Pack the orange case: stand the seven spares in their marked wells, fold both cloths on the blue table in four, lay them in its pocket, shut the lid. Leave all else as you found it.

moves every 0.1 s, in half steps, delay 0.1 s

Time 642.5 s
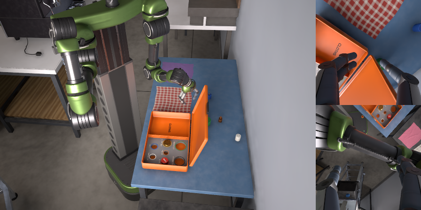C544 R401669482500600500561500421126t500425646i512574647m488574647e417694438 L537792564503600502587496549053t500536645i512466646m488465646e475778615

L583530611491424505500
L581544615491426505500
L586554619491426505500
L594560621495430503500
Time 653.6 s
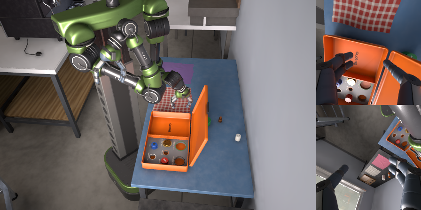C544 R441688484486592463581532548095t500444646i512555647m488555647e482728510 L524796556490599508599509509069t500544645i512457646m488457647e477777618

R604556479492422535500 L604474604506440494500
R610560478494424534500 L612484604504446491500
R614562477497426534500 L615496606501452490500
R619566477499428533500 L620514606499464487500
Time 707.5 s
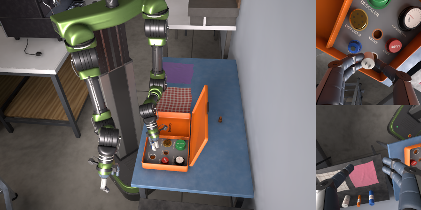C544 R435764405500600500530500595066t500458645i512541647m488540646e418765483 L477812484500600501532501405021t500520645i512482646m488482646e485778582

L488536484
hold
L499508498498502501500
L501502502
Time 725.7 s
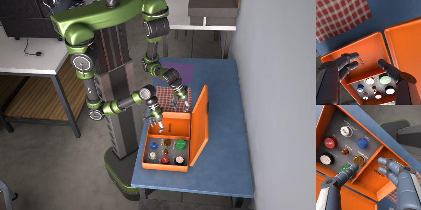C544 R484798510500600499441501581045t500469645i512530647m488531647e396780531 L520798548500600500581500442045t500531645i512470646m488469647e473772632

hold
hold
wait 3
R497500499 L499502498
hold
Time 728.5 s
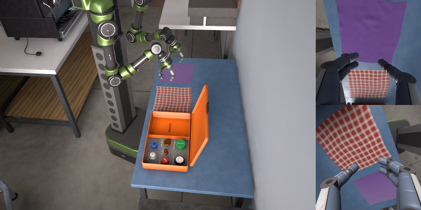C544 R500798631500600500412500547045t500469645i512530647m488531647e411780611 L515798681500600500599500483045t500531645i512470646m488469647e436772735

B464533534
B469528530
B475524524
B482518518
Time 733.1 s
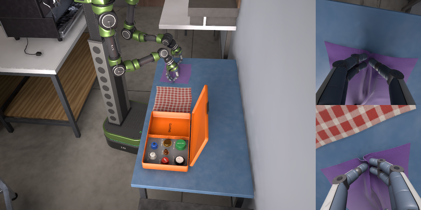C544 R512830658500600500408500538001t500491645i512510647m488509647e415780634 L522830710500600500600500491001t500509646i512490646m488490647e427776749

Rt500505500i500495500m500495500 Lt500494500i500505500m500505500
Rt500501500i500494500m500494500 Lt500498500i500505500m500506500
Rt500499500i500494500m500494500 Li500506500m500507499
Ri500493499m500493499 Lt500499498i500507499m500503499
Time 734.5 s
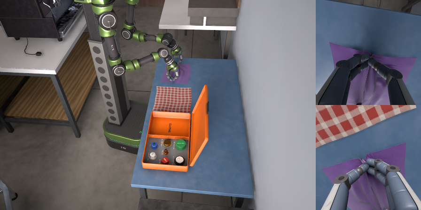C544 R512830658500600500408500538000t500494645i512504646m488504647e415780634 L522830709500600500600500491000t500506645i512495647m488494647e427776749

R498420498 L498422502t500480488
R498404500 L496404502
R496396500 L496396502
R496390498 L496390502
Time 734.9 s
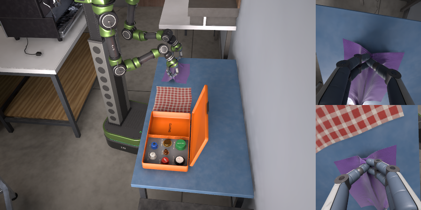C544 R512817658500600500408500538000t500494645i512504646m488504647e417780635 L522817709500600500600500491000t500504645i512495646m488495647e428777748

R496390498 L498392502
R496404498 L498404502
R496424498 L498424502
R496450498 L496450502
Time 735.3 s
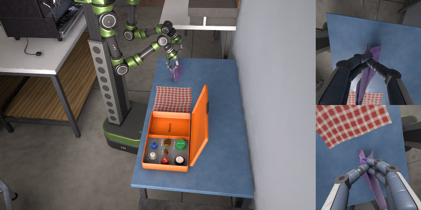C544 R512803658500600500408500538000t500494645i512504646m488504647e420779637 L522803709500600500600500491000t500504645i512495646m488495647e432778747

L496472502
hold
hold
hold
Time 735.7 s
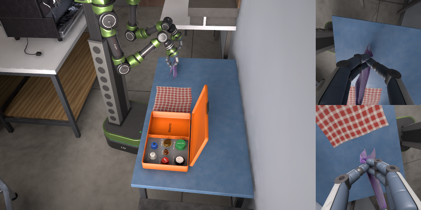C544 R512797658500600500408500538000t500494645i512504646m488504647e423779638 L522797709500600500600500491000t500504645i512495646m488495647e434778745

hold
R512508496 L512508500
R528520493 L528520497
R546534490 L546532496
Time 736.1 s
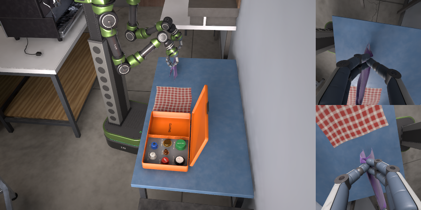C544 R512797658500600500408500538000t500494645i512504646m488504647e423779638 L522797709500600500600500491000t500504645i512495646m488495647e434778745

R559542486 L558540492
R565550484 L566548490
R569554484 L570554489
R571560485 L572558489
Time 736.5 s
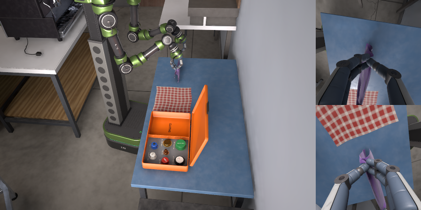C544 R522804656500600500408500538000t500494645i512504646m488504647e429778639 L532804708500600500600500491000t500504645i512495646m488495647e442779741

R571560483 L572560489
R573562483 L572560489
R573562483 L572560489
R573562483 L574560489
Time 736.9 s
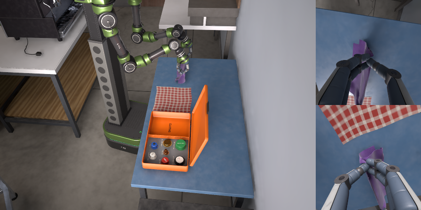C544 R532813654499600500408499538000t500494645i512504646m488504647e435777640 L542813706499600500600501491000t500504645i512495646m488495647e448780739

R571562483 L572560489
R569556482 L570554489
R565548484 L564548490
R557540486500502498500 L558538490
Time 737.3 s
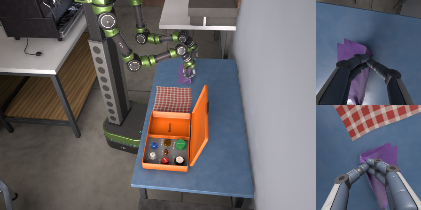C544 R545824652499600500408499538000t500494645i512504646m488504647e446773641 L555823703499600500600501491000t500504645i512495646m488495647e459779734

R546532488 L548530494
R530520491 L532518495
hold
R504502496
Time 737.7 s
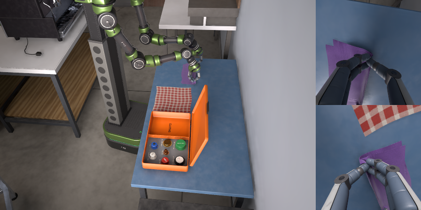C544 R553828651500600500408500539000t500494645i512504646m488504647e451771641 L562828702499600500600501491000t500504645i512495646m488495647e464779733

hold
R498500496
hold
Ri500485492
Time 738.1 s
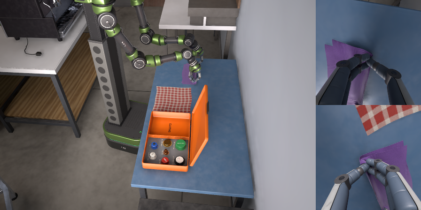C544 R553829650500600500408500539000t500494645i512504646m488504647e452771641 L563829702500600500600500491000t500504645i512495646m488495647e464779733

Rt500513492i500491494m500490493 Lt500487492i500510494m500511494
R496498498t500499498i500504499m500503498 L498496502t500502498i500498498m500498498
R496496498t500487500i500514500m500513499 Lt500514500i500488500m500487500
Rt500485502i500515501m500515501 Lt500516501i500486501m500486500
Rt500486502i500513501m500513501 Lt500514502i500487502m500487501
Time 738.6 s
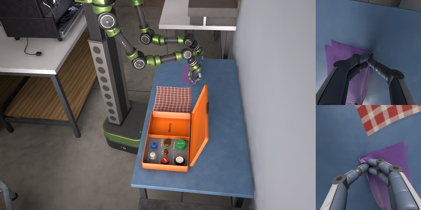C544 R553828650500600500408500539005t500489644i512511646m488510645e452771641 L563828702500600500600500491004t500511644i512490645m488490646e464779733

R498496500t500494501i500506501m500507501 L498494500t500506501i500494501m500494501
R498480500m500502500 L496478502500498500500m500498500
R498460502500502500500 L494458502
R498442508500506500500 L488438508500490500500
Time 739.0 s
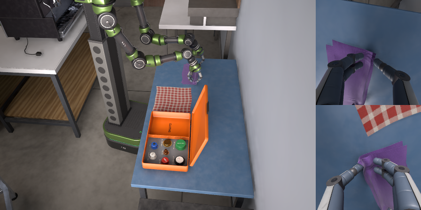C544 R553826650500600500408500539023t500479646i512520647m488519647e452771641 L563826702500600500600500492022t500520646i512481647m488481647e464779733

R497438514500514500500i500499500 L477430515500484500500
R497452524500524500500 L459438529500468500500
R497472534500536500500 L440452544500454500500
R496486544500546500500 L420460559500438500500
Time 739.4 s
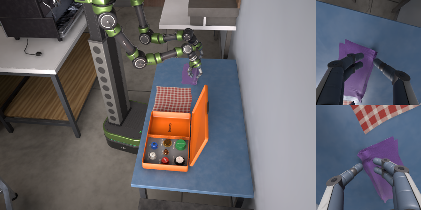C544 R553819653500600500412500547023t500479646i512519647m488519646e453770642 L559817705500600500600500502022t500520646i512481647m488481646e463779733

R496490552500554500500 L407460571500426500500
R496494556500558500500 L399460576500420500500
R496498558500560500500 L395462580502416500500
R496498558500562500500 L395462580502414500500
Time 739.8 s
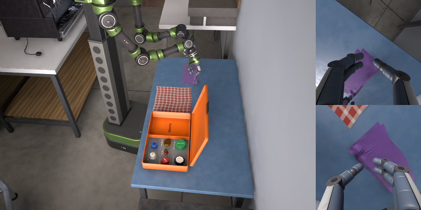C544 R553818662500600500432500573023t500479646i512519647m488519646e458767648 L543810718500600499589500546022t500520646i512481647m488481646e449780738

R498498558500564500500 L393462580502414500500
R498500558500562500500 L393462580502414502500
R498504560500560500500 L395464578502416502500
R494500552500562500500 L410470567502428502500
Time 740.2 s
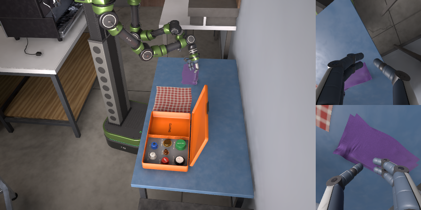C544 R553818671500600500460500592023t500479646i512519647m488519646e465761655 L527804731501600500559500581022t500520646i512481647m488481646e439779741

R488494542500568502500 L428476553502442502500
R485490529500572502500 L453484534500464502500
R481492521500572502500 L473490517500480500500
R483502513500562500500 L488496506
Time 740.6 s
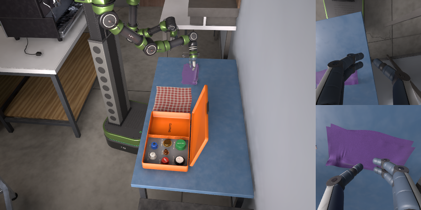C544 R551817678500600500497500600023t500479646i512519647m488519646e472754660 L518801738500600500537500593022t500520646i512481647m488481646e434778742

R486514509500548500500
R490516504500530500500
hold
hold
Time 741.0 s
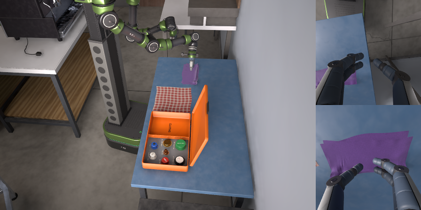C544 R550819679500600500518500598023t500479646i512519647m488519646e474752661 L517801738501600500535500594022t500520646i512481647m488481646e434778742

hold
hold
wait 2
R494514500500498500500t500494500i500507500m500507500
R492530500
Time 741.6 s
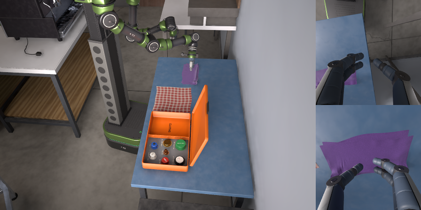C544 R550820679500600500519500598025t500478646i512520647m488520647e474751661 L517801738500600500535500594022t500520646i512481647m488481646e434778742

R488548500
R490554500500498500500
R492548500t500499500
R496534500
